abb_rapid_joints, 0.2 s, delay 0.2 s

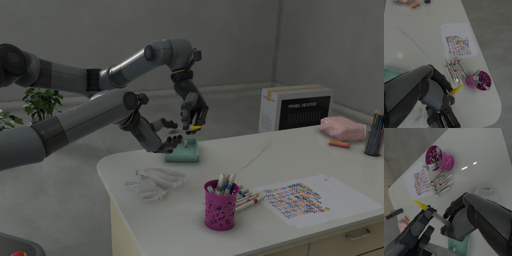R joints 72 5 -57 70 -135 50 -4, 559 328 179, 36 93 -7, 33 -20 -93, 18, tips 16 29 124, 25 63 125, 6 64 125, -14 62 121. L joints 33 64 -10 103 75 -94 98, 606 320 204, 5 -71 -70, -49 -63 61, 5, tips 17 -34 123, 24 -56 124, 6 -56 124, -14 -43 56. Torso joints 257. Camera 955 -645 557, -32 89 -33, 94 34 3
T_ROB_R: MoveAbsJ [71.8,5.3,-56.9,70.1,-135.1,50.5,-4.4], vmax, fine, tool0;
T_ROB_R: g_MoveTo 18.4;
T_ROB_R: Set_thumb [16.2,29.0,124.1];
T_ROB_R: Set_index [25.0,63.5,124.7];
T_ROB_R: Set_middle [5.6,64.3,124.9];
T_ROB_R: Set_ring [-13.9,62.4,121.2];
T_ROB_L: MoveAbsJ [32.9,63.7,-10.1,102.7,74.8,-93.6,98.0], vmax, fine, tool0;
T_ROB_L: g_MoveTo 5.5;
T_ROB_L: Set_thumb [17.1,-33.9,123.4];
T_ROB_L: Set_index [24.3,-56.2,124.3];
T_ROB_L: Set_middle [5.6,-55.6,124.3];
T_ROB_L: Set_ring [-13.6,-43.3,55.9];
Set_torso [256.6];

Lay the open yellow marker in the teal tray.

T_ROB_R: MoveAbsJ [71.2,6.6,-57.0,72.3,-135.3,51.0,-3.7], vmax, fine, tool0;
T_ROB_R: g_MoveTo 19.1;
T_ROB_R: Set_thumb [16.3,28.6,124.1];
T_ROB_R: Set_index [25.5,63.9,124.8];
T_ROB_R: Set_middle [5.6,64.7,124.9];
T_ROB_R: Set_ring [-13.9,64.4,121.3];
T_ROB_L: g_MoveTo 0.0;
T_ROB_L: Set_thumb [17.6,-46.6,119.8];
T_ROB_L: Set_index [24.3,-50.1,122.1];
T_ROB_L: Set_middle [5.6,-48.7,122.1];
T_ROB_L: Set_ring [-13.4,-43.4,55.9];
